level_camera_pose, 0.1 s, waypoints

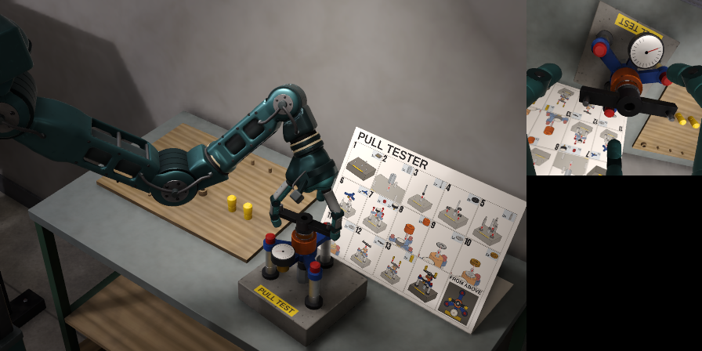R 84 1010 1186, 1 100 1, -64 0 77, 118, tips 0 -67 152, 58 33 153, -59 34 153. Base. Camera 1271, -1 61 79, 100 1 0
R521752546501600501436500577118t500500500i500500500m500500500 B500500500

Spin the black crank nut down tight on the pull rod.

R523752544501600501429500571118i500501500 B499500500
